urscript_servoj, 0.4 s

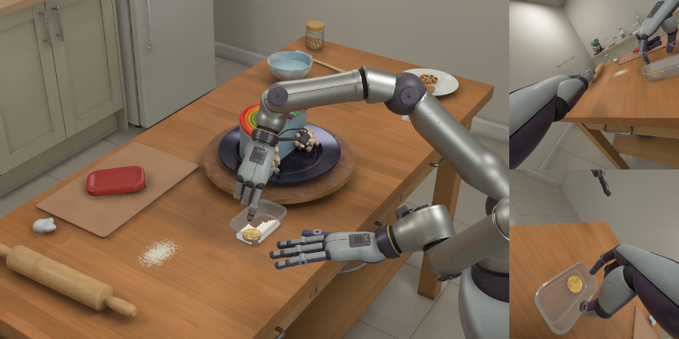R joints -1 39 60 15 62 -85, 624 -238 977, 20 -5 -98, 29 96 1, 31, tips 17 14 137, 26 88 138, 5 36 98, -11 31 88. L joints -25 16 139 -138 37 146, 481 33 999, 35 -14 -93, -93 4 -36, 34, tips 61 -114 82, 33 -159 106, 6 -171 110, -22 -160 106. Camera 651 1156 1985, -2 -84 -55, -100 2 0
servoj([-0.0136, 0.6723, 1.0506, 0.2704, 1.0811, -1.4860]) # right
rq_move(179) # right
set_thumb([0.017, 0.014, 0.137]) # right
set_index([0.026, 0.088, 0.138]) # right
set_middle([0.005, 0.036, 0.098]) # right
set_ring([-0.011, 0.031, 0.088]) # right
servoj([-0.4351, 0.2871, 2.4336, -2.4167, 0.6518, 2.5423]) # left
rq_move(173) # left
set_thumb([0.061, -0.114, 0.082]) # left
set_index([0.033, -0.159, 0.106]) # left
set_middle([0.006, -0.171, 0.110]) # left
set_ring([-0.022, -0.160, 0.106]) # left

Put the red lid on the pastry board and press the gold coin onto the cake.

servoj([0.0015, 0.6853, 1.0403, 0.3087, 1.1080, -1.5462]) # right
rq_move(180) # right
set_thumb([0.060, -0.114, 0.082]) # left
set_index([0.034, -0.159, 0.106]) # left
set_middle([0.005, -0.171, 0.110]) # left
set_ring([-0.023, -0.160, 0.106]) # left
